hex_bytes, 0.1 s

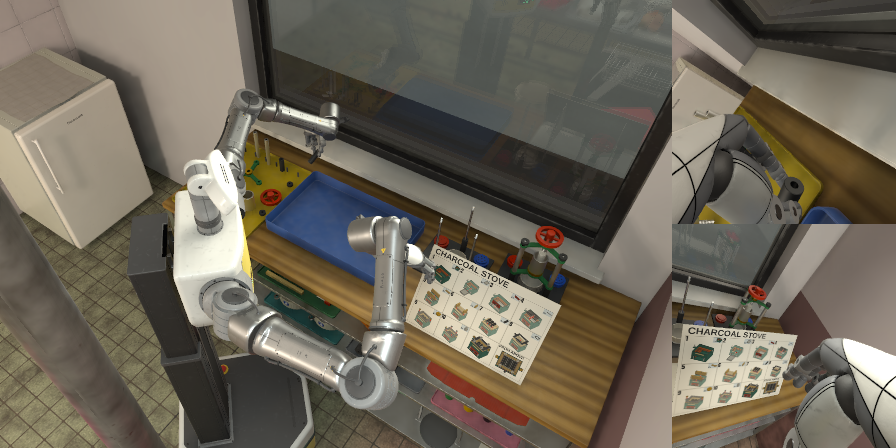R 168 1152 868, 0 100 0, 98 0 18, 104, tips 9 -10 133, 25 112 135, 6 113 135, -11 113 131. L -91 1478 1754, -1 97 -24, 63 -18 -75, 6, tips 16 -35 134, 17 -67 135, 7 -49 67, -11 -47 60. Base. Camera 2407, -1 74 67, 100 1 0

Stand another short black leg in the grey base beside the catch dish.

80080080080080080000080080080080080080080080080080080080081F8E07DB7B58398C3FFF800800800800800800800800800800800800800800800
